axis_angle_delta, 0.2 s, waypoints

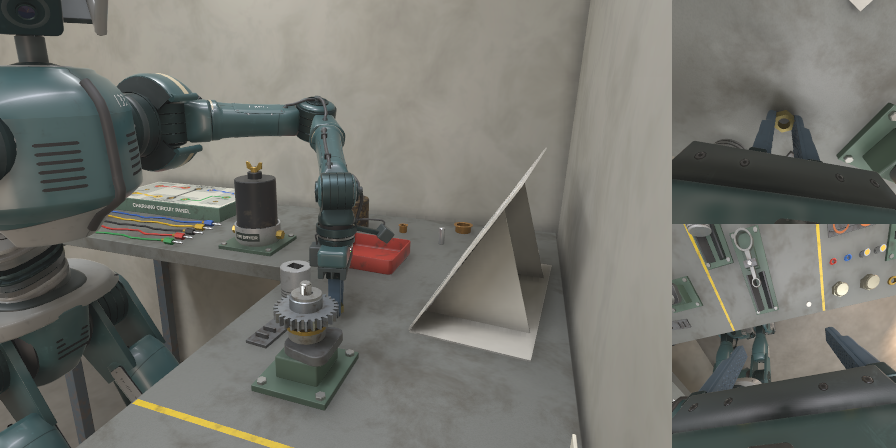R 331 -368 348, 0 0 -100, 0 -100 0, 110. L 422 199 20, -1 0 -100, 24 -97 0, 23. Base. Camera 709 -505 406, -36 88 -29, 93 38 -1

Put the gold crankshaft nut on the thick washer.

right position: 0.0 0.0 0.0
left position: 0.2 -0.8 3.8; rotation: 0.00 -0.01 1.00 4.5; gripper: 0.1
base: 0.0 0.0 0.0
